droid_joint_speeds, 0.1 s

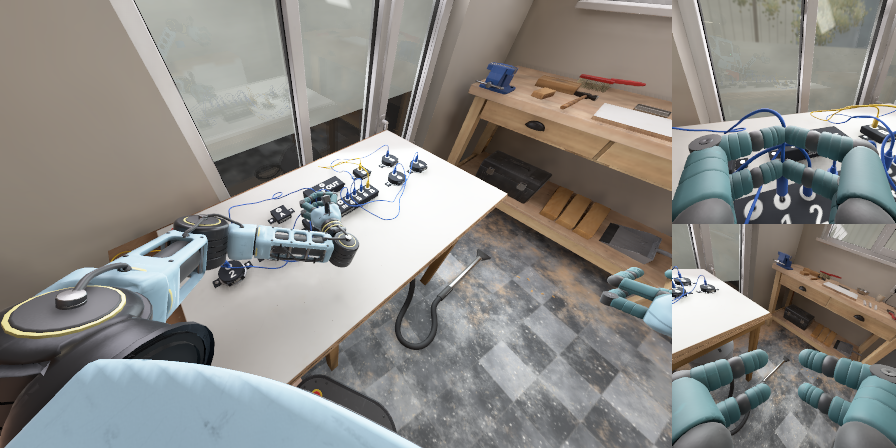R joints -10 19 32 135 39 -64 65, 491 -395 233, 93 0 -36, 11 -96 27, 25, tips 19 -21 109, 19 21 109, -19 21 109, -19 -21 109. L joints 51 35 -87 92 -26 -104 -161, 571 283 113, 71 70 -5, 70 -72 0, 0, tips 19 6 109, 19 -5 109, -19 -7 108, -19 5 108. Torso joints 694. Base. Head 22 50. Camera 121 26 590, 59 25 -76, 38 -92 0

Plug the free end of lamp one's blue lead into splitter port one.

[0.00, 0.00, 0.00, 0.00, 0.00, 0.00, 0.00, 0.77, 0.000, 0.000, 0.000, 0.000, 0.000, 0.000, 0.000, 0.000, 0.000, 0.000, 0.000, 0.000, -0.02, 0.00, -0.01, -0.03, -0.01, 0.02, 0.03, 1.00, 0.000, 0.000, 0.000, 0.000, 0.000, 0.000, 0.000, 0.000, 0.000, 0.000, 0.000, 0.000, 0.000, 0.000, 0.000, 0.00, 0.00, 0.00]
